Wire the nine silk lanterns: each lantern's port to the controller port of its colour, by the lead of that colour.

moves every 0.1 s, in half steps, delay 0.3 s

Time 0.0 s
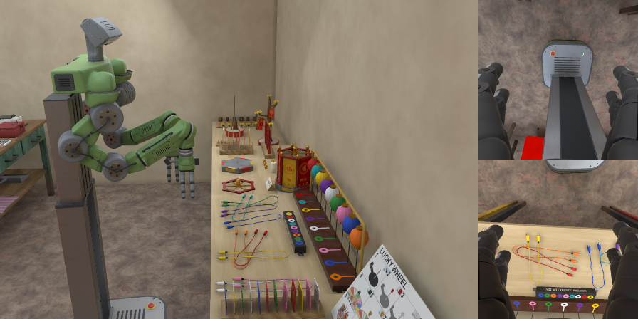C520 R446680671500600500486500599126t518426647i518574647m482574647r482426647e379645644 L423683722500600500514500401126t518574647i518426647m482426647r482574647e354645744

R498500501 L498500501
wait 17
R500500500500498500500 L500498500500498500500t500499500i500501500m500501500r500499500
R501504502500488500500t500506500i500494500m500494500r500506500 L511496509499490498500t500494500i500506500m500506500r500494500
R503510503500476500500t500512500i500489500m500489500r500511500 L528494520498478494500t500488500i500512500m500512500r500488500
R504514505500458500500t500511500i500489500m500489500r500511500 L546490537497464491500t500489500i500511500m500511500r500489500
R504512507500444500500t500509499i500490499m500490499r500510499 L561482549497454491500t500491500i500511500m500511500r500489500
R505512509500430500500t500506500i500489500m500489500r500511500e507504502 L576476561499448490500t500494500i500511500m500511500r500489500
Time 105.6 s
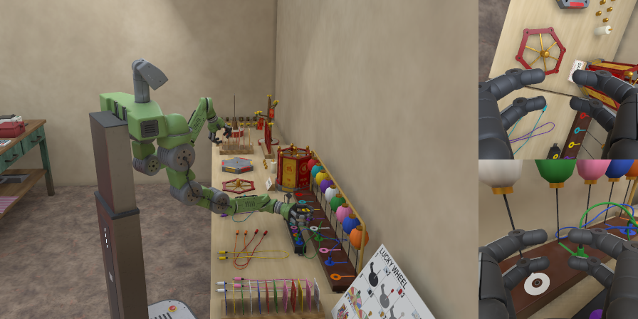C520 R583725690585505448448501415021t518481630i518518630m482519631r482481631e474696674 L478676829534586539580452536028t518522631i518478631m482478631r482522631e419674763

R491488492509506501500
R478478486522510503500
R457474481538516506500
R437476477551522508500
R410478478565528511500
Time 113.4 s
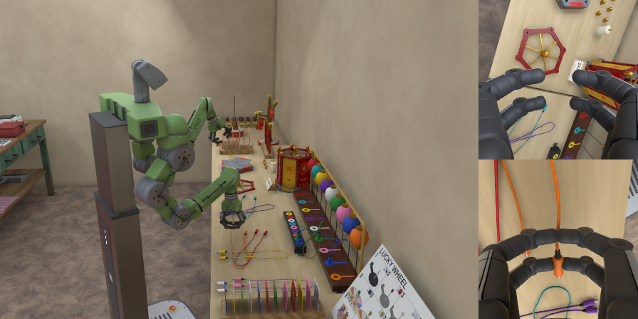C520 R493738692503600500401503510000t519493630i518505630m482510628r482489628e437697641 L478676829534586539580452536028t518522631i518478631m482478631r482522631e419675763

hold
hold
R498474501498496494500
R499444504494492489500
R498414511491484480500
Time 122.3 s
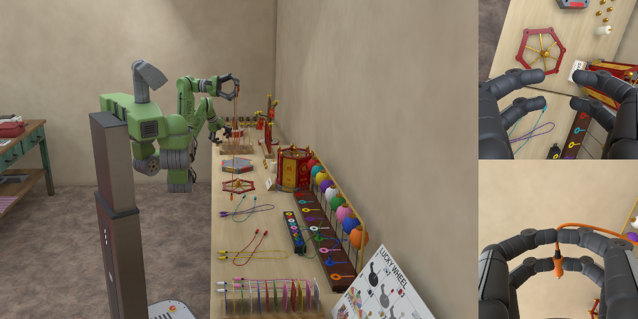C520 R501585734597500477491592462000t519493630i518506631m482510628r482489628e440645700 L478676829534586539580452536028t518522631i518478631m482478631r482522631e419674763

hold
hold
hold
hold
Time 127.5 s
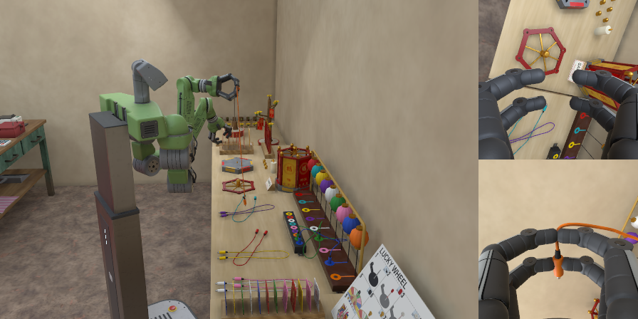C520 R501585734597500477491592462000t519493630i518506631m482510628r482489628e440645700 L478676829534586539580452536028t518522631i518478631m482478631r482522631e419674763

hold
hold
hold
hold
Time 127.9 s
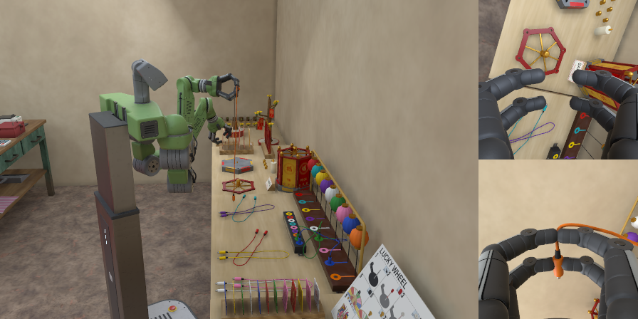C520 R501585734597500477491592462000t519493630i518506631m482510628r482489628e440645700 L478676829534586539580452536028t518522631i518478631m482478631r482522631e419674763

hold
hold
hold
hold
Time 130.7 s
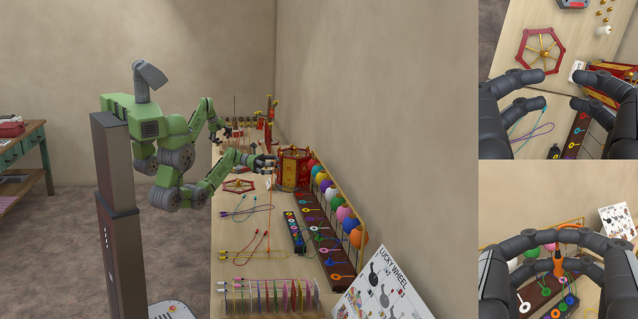C520 R542662688580496440440502420000t519493630i518506631m482510628r482489628e452687662 L478676830534586539580452536028t518522631i518478631m482478631r482522631e419674763

R557616476
R550622481
R542620486
R528610490
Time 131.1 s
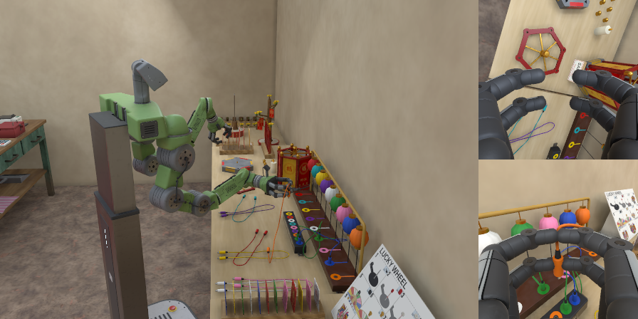C520 R558689679579496439439502421000t519493630i518506631m482510628r482489628e455693661 L478676829534586539580452536028t518522631i518478631m482478631r482522631e419674763

R517592494
R508566497
R502544499
R500522500
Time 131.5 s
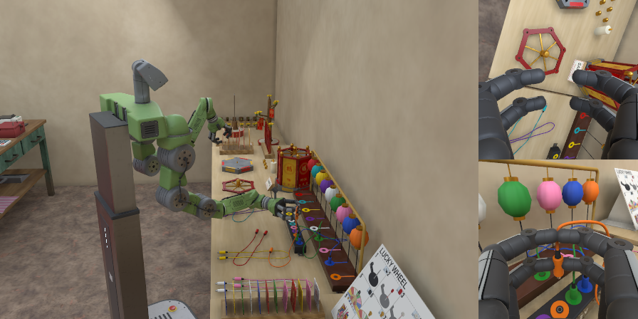C520 R566712677579496439439502421000t519493630i518506631m482510628r482489628e461698663 L478676829534586539580452536028t518522631i518478631m482478631r482522631e419674763

hold
hold
hold
hold
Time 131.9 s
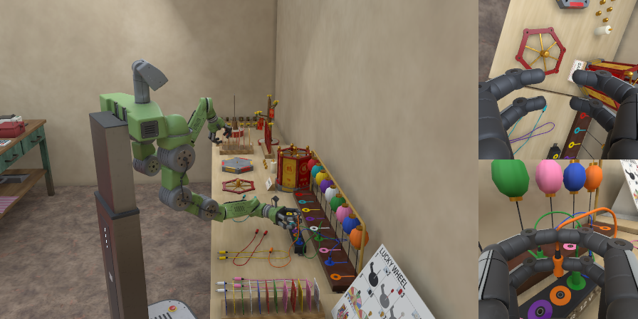C520 R567722677580497440440502420000t519493630i518506631m482510628r482489628e463700665 L478676829534586539580452536028t518522631i518478631m482478631r482522631e419674763

hold
R498500501
hold
R500498500
hold
Re494520496
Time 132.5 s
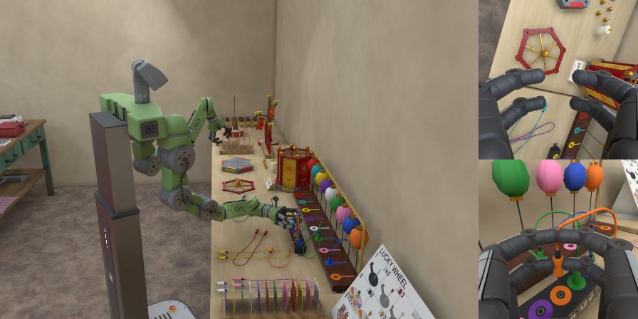C520 R567722677580497440440502420000t519493630i518506631m482510628r482489628e463700665 L478676829534586539580452536028t518522631i518478631m482478631r482522631e419674763

hold
hold
hold
R497518497
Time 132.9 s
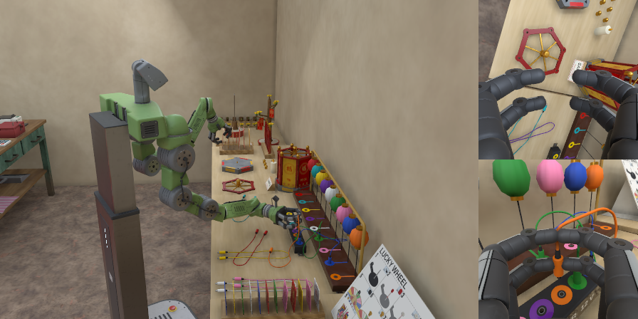C520 R567722677580497440440502420000t519493630i518506631m482510628r482489628e463701665 L478676829534586539580452536028t518522631i518478631m482478631r482522631e419674763

R494534496499498503500
R496534495
R497524497500500500500
R499516498
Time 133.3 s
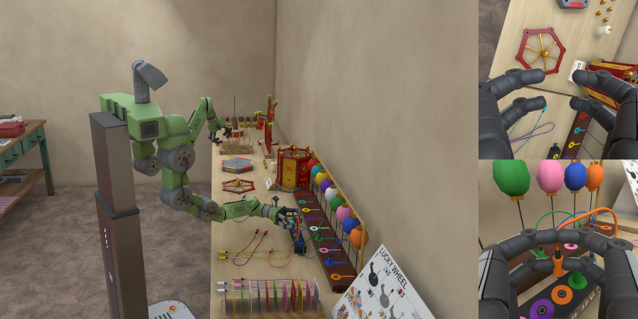C520 R567724677580497440440502420000t519493630i518506631m482510628r482489628e463701665 L478676829534586539580452536028t518522631i518478631m482478631r482522631e419674763

R497514499
R499512498
R499516498
R499522496
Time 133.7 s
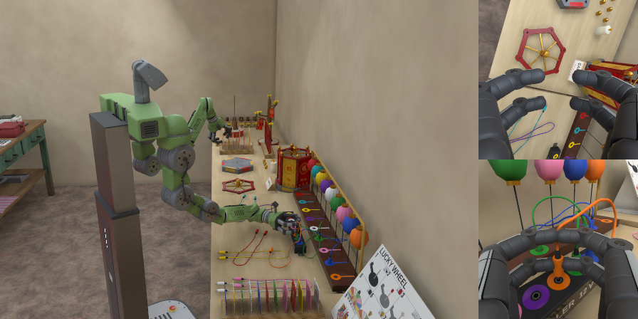C520 R567730677580497440440501420000t519493630i518506631m482510628r482489628e464702666 L478676829534586539580452536028t518522631i518478631m482478631r482522631e419674763

R499528496
R499526496
R499518496
hold
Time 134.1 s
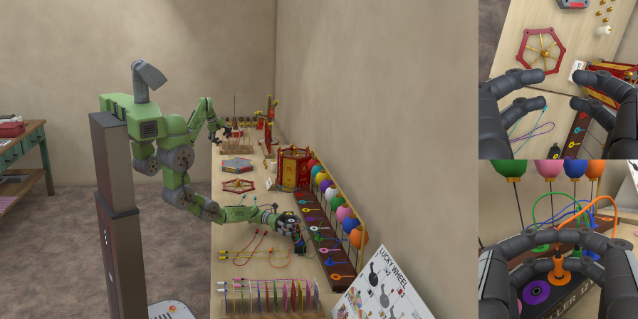C520 R567731677580497441441502420000t519493630i518506631m482510628r482489628e465702666 L478675829534586539580452536028t518522631i518478631m482478631r482522631e419674763

hold
hold
R499512496
R499508496
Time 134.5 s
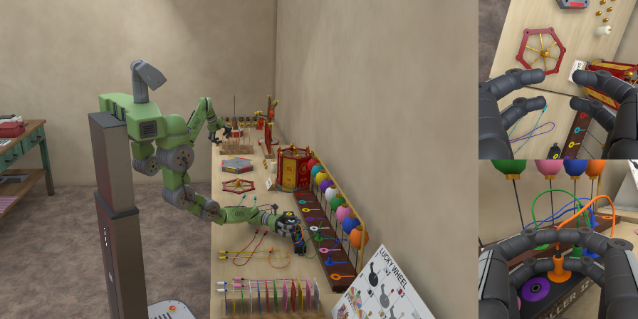C520 R567732677580497441441502420000t519493630i518506631m482511628r482489628e465702667 L478675829534586539580452536028t518522631i518478631m482478631r482522631e419674763

R499502496
R499498496
hold
Re497506497
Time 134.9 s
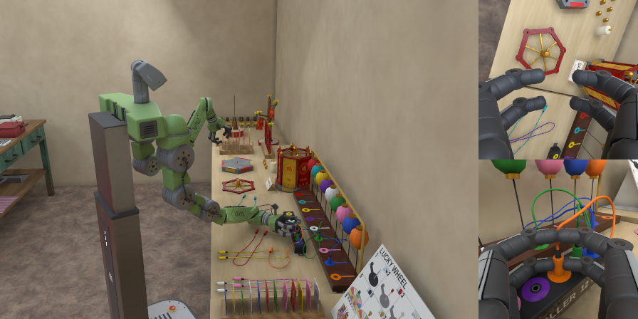C520 R567732677580497441441501420000t519493630i518506631m482511628r482489628e465703667 L478676829534586539580452536028t518522631i518478631m482478631r482522631e419674763

R497500497
R499504496
hold
hold
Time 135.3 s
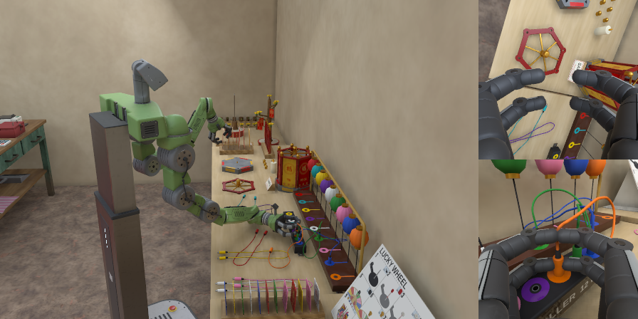C520 R567732677580498441441501420000t519493630i518506631m482510628r482489628e464703666 L478676829534586539580452536028t518522631i518478631m482478631r482522631e419674763

hold
R499500498
hold
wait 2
R499498498
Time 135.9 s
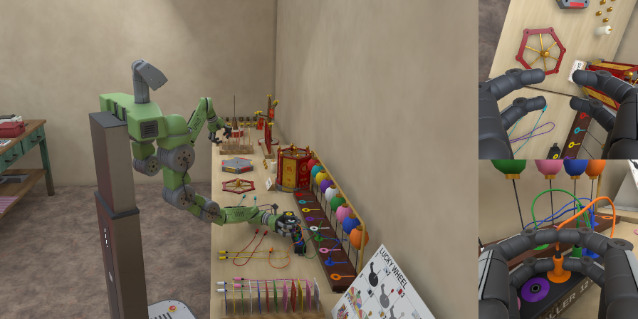C520 R567732677580497440440501420000t519493630i518506631m482510628r482489628e464703666 L478676829534586539580452536028t518522631i518478631m482478631r482522631e419674763

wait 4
Rt499519484i500470473m500472479r500528479
Rt499507492i500486487m500486491r500515491
Rt500493499i500506498m500502500r500498500
Rt500489500i500513500m500508502r500493502
Rt500488502i500515501m500509502r500492502
Rt500493502i500510502m500508502r500492502
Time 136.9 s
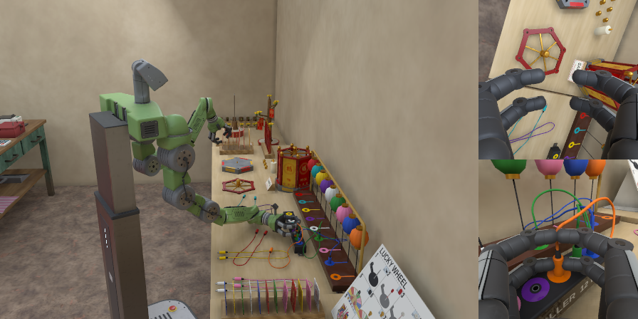C520 R567732677580497440440501420000t518492630i518505630m482511629r482489629e464703666 L478676829534586539580452536028t518522631i518478631m482478631r482522631e419674763

Rt500498501i500503501m500503501r500497501
Rm500500501
R491500503m500499500r500501500
R479502512
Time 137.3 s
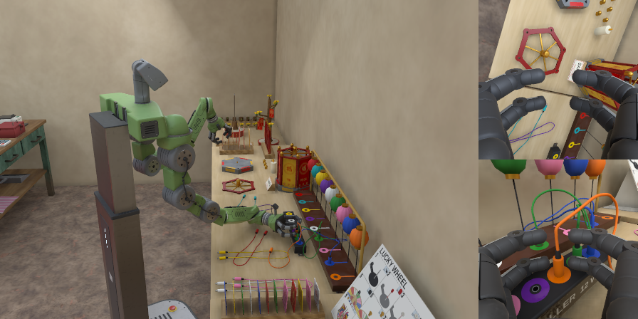C520 R567732677580497440440501420023t518480631i518519630m482520631r482480631e464703666 L478676829534586539580452536028t518522631i518478631m482478631r482522631e419674763

R465498522
R456494532m500499500
R452484533
R454474533
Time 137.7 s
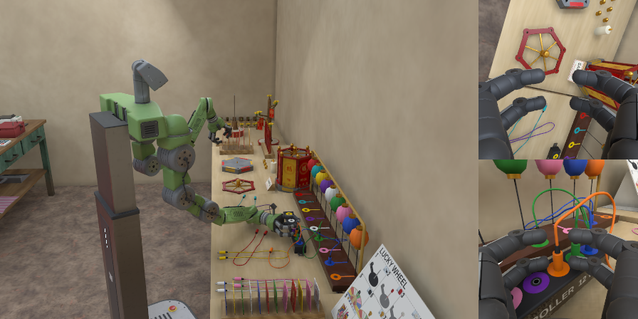C520 R564733679580497440440501420022t518481631i518519631m482519631r482481631e463703666 L478676829534586539580452536028t518522631i518478631m482478631r482522631e419674763

R459464529
R467454522
R479462513
R491482505
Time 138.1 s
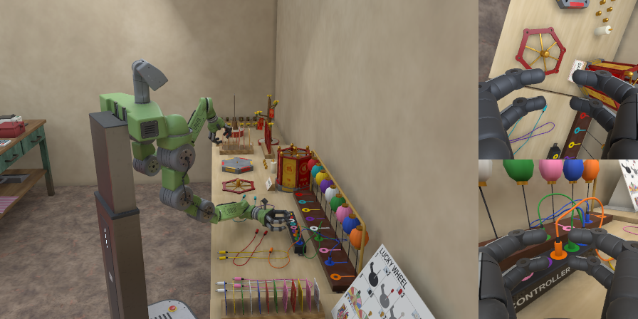C520 R555730685580497441441501419022t518481631i518518631m482519631r482481631e459703667 L478676829534586539580452536028t518522631i518478631m482478631r482522631e419674763

hold
hold
hold
R499498496
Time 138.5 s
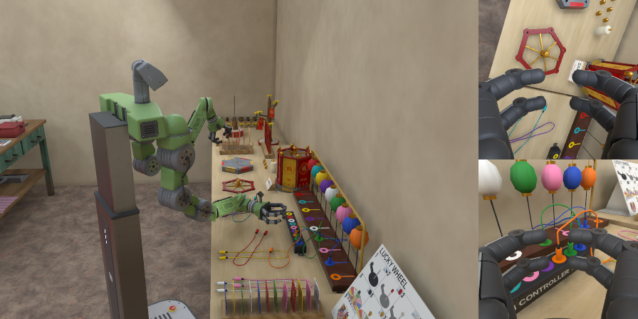C520 R550723689580497441441501420022t518481631i518518631m482518631r482481631e456702666 L478676829534586539580452536028t518522631i518478631m482478631r482522631e419674763

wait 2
R501498496
R499486485506506504500
R495474472515512507500
R491468455529522516500
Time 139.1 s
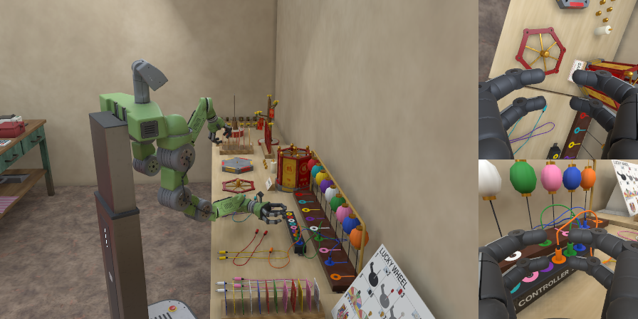C520 R551722689580497440440501420022t518481631i518518631m482518631r482481631e456702666 L478676829534586539580452536028t518522631i518478631m482478631r482522631e419674763

R489468436539530522500
R482472424550538529500
R475478420556542534500
R468486426560544534500
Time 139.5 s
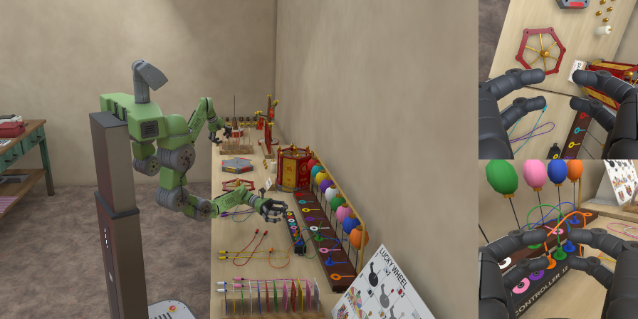C520 R549718681572513432431507428022t518481631i518518631m482518631r482481631e456701664 L478676829534586539580452536028t518522631i518478631m482478631r482522631e419674763

R465492434562546532500
R464498445563546529500
R467504454564544527500
R473514465565544524500
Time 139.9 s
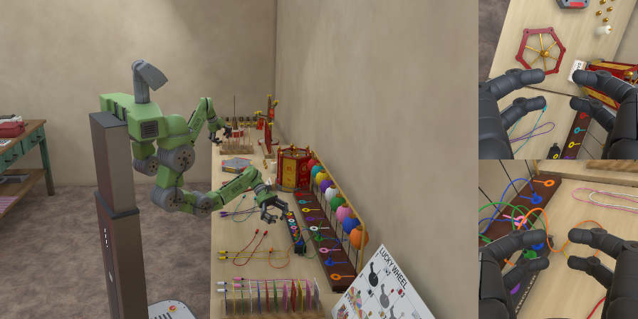C520 R543715665543557430411512456022t518481631i518518631m482518631r482481631e458694660 L478676829534586539580452536028t518522631i518478631m482478631r482522631e419674763

R479520476563540518500e517466469 Le503502501
R489512487541524509500
R496504495514508504500
R498500501
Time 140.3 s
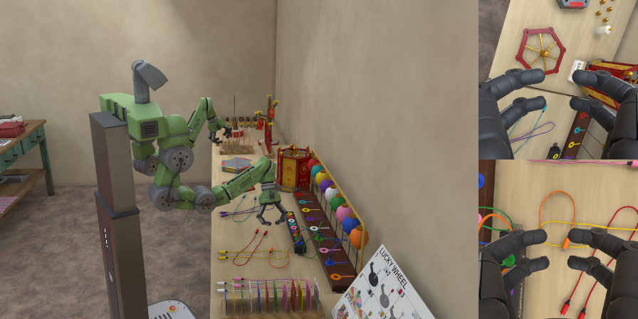C520 R536718657510590457401506491022t518481631i518518631m482518631r482481631e463686655 L478676829534586539580452536028t518522631i518478631m482478631r482522631e419674763

hold
B500501499
B503506489
B507514473
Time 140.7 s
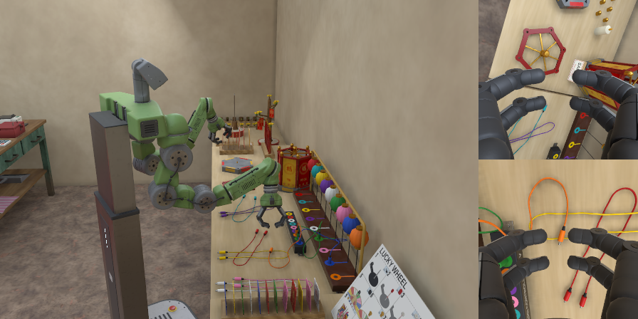C520 R535720657504595468400504498022t518481631i518518631m482518631r482481631e463684652 L478676829534586539580452536028t518522631i518478631m482478631r482522631e419675763

B511520461
B511521461
B508515473
hold
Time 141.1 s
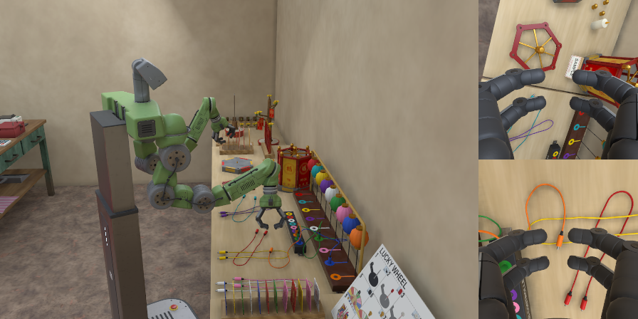C520 R534720653502595468400504504022t518481631i518518631m482518631r482481631e462684653 L486675828536585537582452531028t518522631i518478631m482478631r482522631e422675765

hold
hold
hold
hold
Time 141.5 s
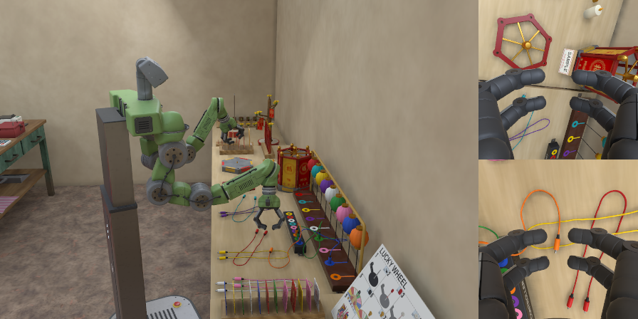C520 R532719652500594467401504510022t518481631i518518631m482518631r482481631e460684655 L495677830538586534584452526028t518522631i518478631m482478631r482522631e429675770

hold
hold
hold
hold
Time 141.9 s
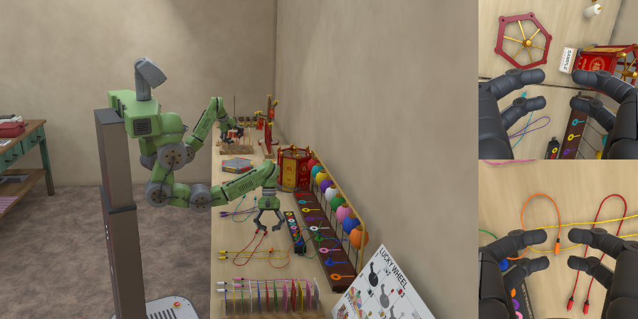C520 R532720650500594467401504510022t518481631i518518631m482518631r482481631e460684654 L495675828538586535584452526028t518522631i518478631m482478631r482522631e429675769

hold
R497516499506502500500
R497536499511504502500e500516494
R499552498522508501500e496518489
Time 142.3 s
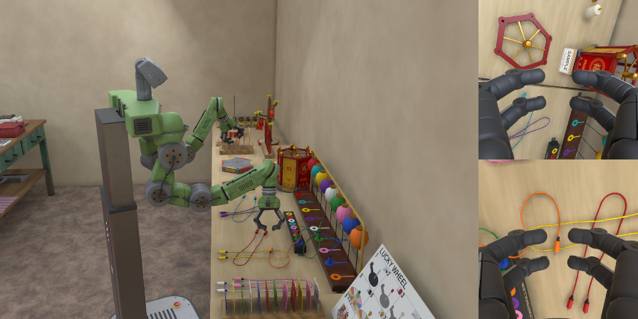C520 R532720651500594467401504510022t518481631i518518631m482518631r482481631e460684655 L495676829538586535584452526028t518522631i518478631m482478631r482522631e429675770

R499558498529510498500
R501560497533514497500e494534483 Le503498501
R504556499532516495500
R504546499524514496500
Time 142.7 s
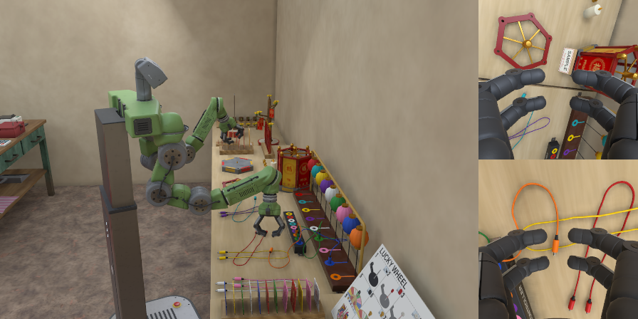C520 R532728651498598478401501514022t518481631i518518631m482518631r482481631e460686653 L495676829538586535584452526028t518522631i518478631m482478631r482522631e429675770

R504532499515508495500
R501516502507504496500
R498504501
hold
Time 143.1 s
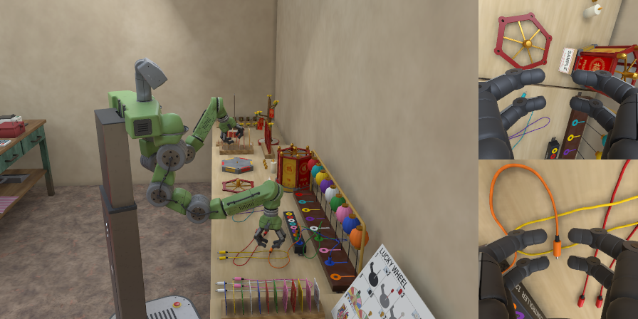C520 R533739651499600498403499524022t518481631i518518631m482518631r482481631e459694650 L495675828538586535584452526028t518522631i518478631m482478631r482522631e429675770

hold
R498514501498502501500
R498530501495504504500
R498536501
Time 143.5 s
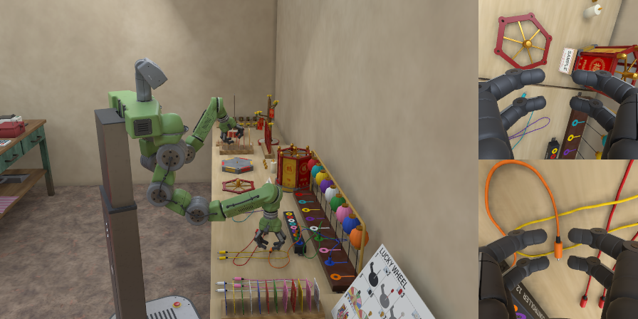C520 R533741652500600500403500525022t518481631i518518631m482518631r482481631e458696649 L495676829538586535584452526028t518522631i518478631m482478631r482522631e429675770

R499532498
R499524498
R497516499499500498500
R497510499
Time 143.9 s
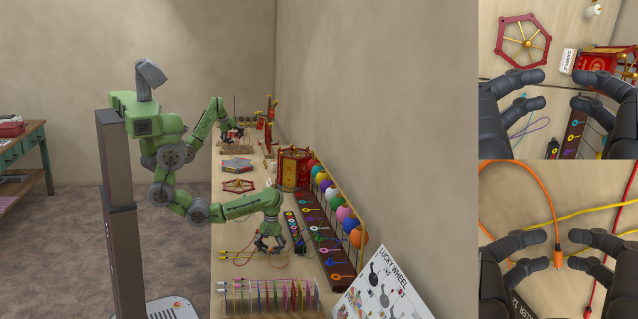C520 R533747652498600498404499527022t518481631i518518631m482518631r482481631e458697650 L495676829538586535584452526028t518522631i518478631m482478631r482522631e429675770

hold
hold
hold
hold
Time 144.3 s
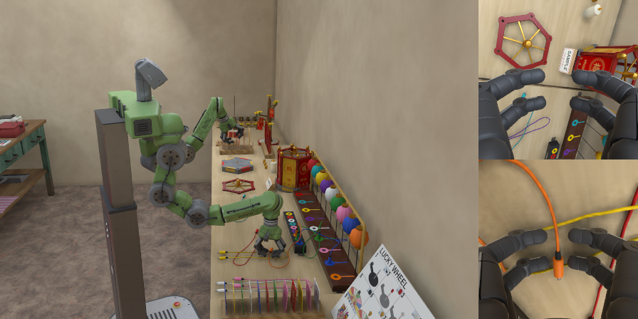C520 R533750651499600497404500527021t518481631i518518631m482518631r482481631e457699650 L495675828538586535584452526028t518522631i518478631m482478631r482522631e429675770

R498500501
hold
hold
R498500501t500501500
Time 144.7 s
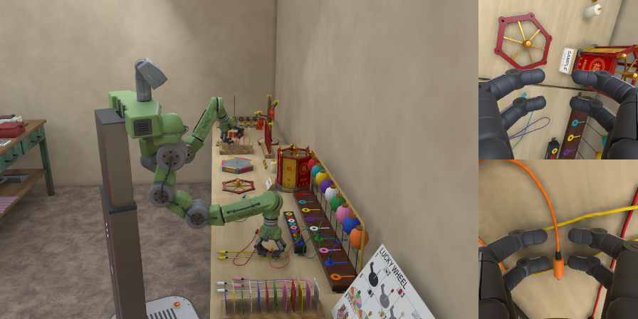C520 R533750651499600497404500527021t518481631i518518631m482518631r482481631e457699650 L495676828538586535584452526028t518522631i518478631m482478631r482522631e429675770

hold
hold
hold
hold
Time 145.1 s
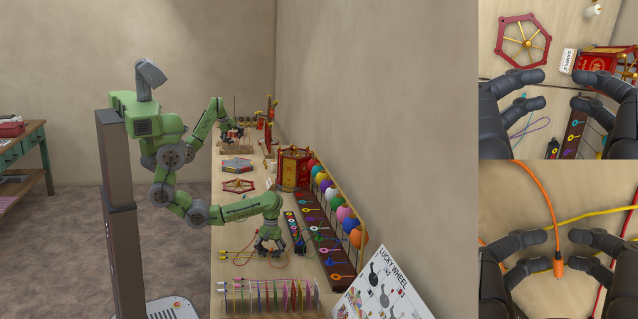C520 R533750652499600497404500527021t518482631i518518631m482518631r482481631e457699650 L495676828538586535584452526028t518522631i518478631m482478631r482522631e429675770

Rt500503500i500496500m500496500r500504500
Rt500504500i500495500m500495500r500505500
Rt500504500i500495500m500495500r500505500
Rt500503500i500495500m500495500r500505500
